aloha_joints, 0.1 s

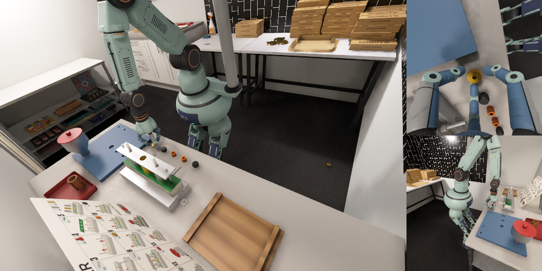R joints 2 25 137 -2 10 -129, 305 -15 823, 0 -1 -100, -63 78 -1, 39, tips 0 -28 147, 24 14 146, -24 13 147. Torso joints 271. Base. Camera 633 653 1397, -54 -53 -65, -58 79 -17
[0.036, 0.436, 2.392, -0.030, 0.174, -2.257, 0.28, 0.000, -0.028, 0.147, 0.024, 0.014, 0.146, -0.024, 0.013, 0.147, 0.271, 0.000, 0.000, 0.000]

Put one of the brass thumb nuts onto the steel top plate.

[0.035, 0.450, 2.390, -0.035, 0.159, -2.252, 0.28, 0.000, -0.028, 0.147, 0.024, 0.014, 0.146, -0.024, 0.014, 0.147, 0.271, 0.000, 0.000, 0.000]
